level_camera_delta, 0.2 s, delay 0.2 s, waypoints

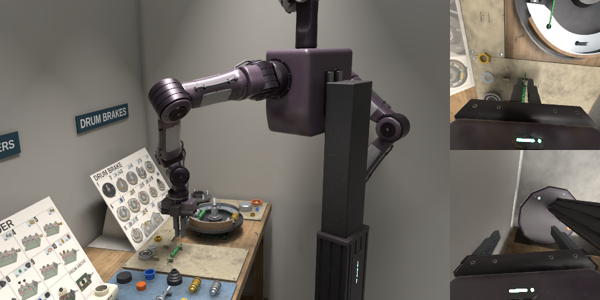R 447 775 1500, 1 100 1, 3 1 -100, 110. L -164 588 1238, 0 100 0, 97 0 -24, 10. Base. Camera 1502, 0 24 97, 100 2 0

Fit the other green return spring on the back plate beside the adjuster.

R500500500500499500500 L501530501500500500500 B500500500
